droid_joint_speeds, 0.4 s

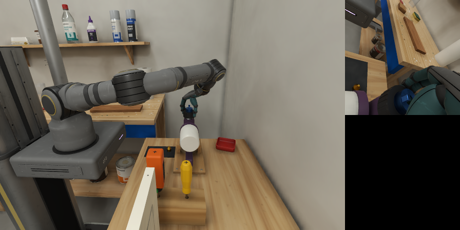R joints 22 77 85 67 -40 93 -93, 467 193 207, 1 0 -100, -75 66 0, 43, tips 12 12 105, 19 68 105, 3 67 106. Torso joints 564. Base. Camera 452 -500 486, -8 92 -38, 100 8 -2

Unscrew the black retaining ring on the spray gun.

[-0.01, 0.01, 0.00, -0.02, 0.01, 0.00, -0.01, 0.62, -0.001, -0.058, 0.012, 0.002, 0.034, 0.005, -0.002, 0.026, 0.006, 0.000, 0.000, 0.000, 0.000]
